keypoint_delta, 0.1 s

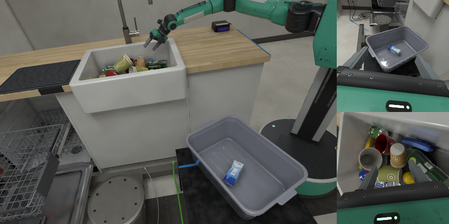R -169 482 1239, -73 69 6, 58 56 60, 72. L 656 507 475, -91 39 12, 15 5 99, 110. Camera 1426, -6 65 76, 100 10 0

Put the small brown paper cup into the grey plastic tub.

R492506505501502501502502500 L501501500499499499499499499
